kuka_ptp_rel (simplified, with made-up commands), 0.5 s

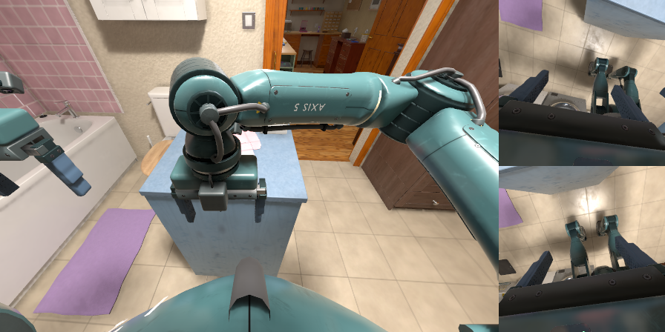R joints 99 6 -79 112 -77 97 -72, 285 45 1017, 0 0 -100, 0 -100 0, 110. L joints 4 112 20 127 122 -95 42, 294 329 1082, 0 0 -100, 0 -100 0, 110. Torso joints 354. Base. Head 0 42. Camera 113 0 1289, 74 0 -67, 0 -100 0

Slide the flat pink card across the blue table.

R: PTP_REL {A1 -0.03, A2 0.01, A3 -0.03, A4 -0.08, A5 -0.02, A6 0.00, A7 -0.09}
L: PTP_REL {A1 -0.15, A2 0.07, A3 0.02, A4 -0.08, A5 -0.01, A6 0.08, A7 -0.07}
SET_base({forward 3.5, left 28.1, turn_left -3.03})
